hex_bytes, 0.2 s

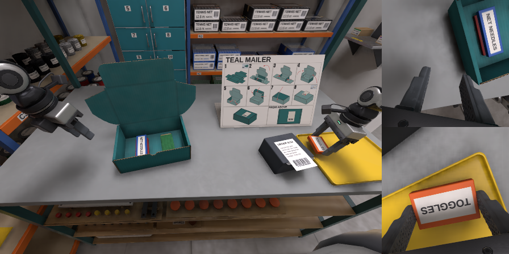R 496 458 371, -17 98 2, 11 0 99, 79. L -323 339 311, 15 97 18, 95 -9 -30, 40. Base. Head -15 45. Camera 500, 0 71 71, 100 0 0

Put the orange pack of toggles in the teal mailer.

8E97F15BF7F07FE8445FB800800800800800800A2E800800800800800
